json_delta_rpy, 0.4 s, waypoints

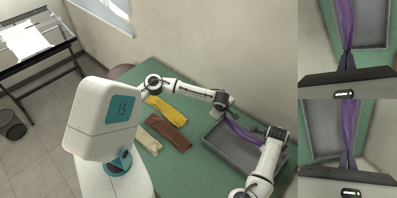R 739 -168 139, 44 2 -90, 88 21 43, 4. L 672 96 139, 41 13 -90, -88 -22 -43, 4. Base. Camera 92 -300 1025, 24 61 -76, 89 -44 -7

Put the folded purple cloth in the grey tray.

{"right": {"position": {"x": 36.5, "y": -24.2, "z": -17.1}, "rotation": {"roll": -0.9, "pitch": -5.0, "yaw": 1.5}}, "left": {"position": {"x": 25.9, "y": -28.2, "z": -16.8}, "rotation": {"roll": 0.2, "pitch": -5.2, "yaw": 1.9}}, "base": {"forward": 0.1, "left": 0.1, "turn_left": 0.0}}
